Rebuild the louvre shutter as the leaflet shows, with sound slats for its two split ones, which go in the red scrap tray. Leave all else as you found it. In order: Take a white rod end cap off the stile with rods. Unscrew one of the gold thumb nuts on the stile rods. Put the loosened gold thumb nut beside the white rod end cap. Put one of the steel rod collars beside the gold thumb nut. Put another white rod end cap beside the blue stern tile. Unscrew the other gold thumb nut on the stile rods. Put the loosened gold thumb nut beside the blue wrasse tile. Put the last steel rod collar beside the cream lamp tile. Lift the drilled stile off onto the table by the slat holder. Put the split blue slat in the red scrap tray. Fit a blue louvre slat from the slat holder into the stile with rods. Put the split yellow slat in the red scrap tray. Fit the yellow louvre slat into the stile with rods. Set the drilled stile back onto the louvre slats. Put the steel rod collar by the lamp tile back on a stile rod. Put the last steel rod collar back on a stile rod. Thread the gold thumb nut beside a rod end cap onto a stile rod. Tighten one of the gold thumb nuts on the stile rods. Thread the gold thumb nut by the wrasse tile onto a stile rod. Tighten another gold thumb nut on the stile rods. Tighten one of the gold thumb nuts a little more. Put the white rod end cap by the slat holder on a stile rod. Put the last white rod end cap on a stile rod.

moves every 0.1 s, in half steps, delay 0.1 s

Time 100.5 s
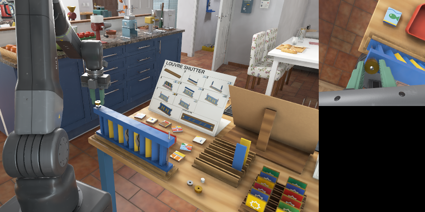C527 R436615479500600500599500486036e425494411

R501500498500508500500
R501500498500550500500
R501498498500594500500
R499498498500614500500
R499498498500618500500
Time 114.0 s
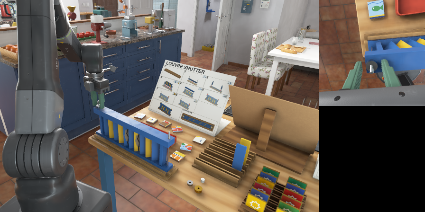C527 R436618479500600500580500440031e425495413

hold
R501498498500500500495
hold
R501498498500500500495
hold
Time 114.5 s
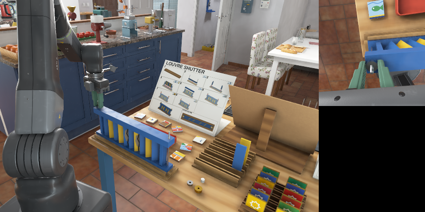C527 R436618479500600500580500440022e425495413

R501490498
R501476498500500500505
R499462498
R501456498
R506458502
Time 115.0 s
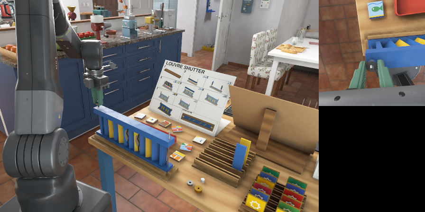C527 R436612479500600500580500440021e425493409

R512460508
R530470520
R551482534
R567496549
R578510556
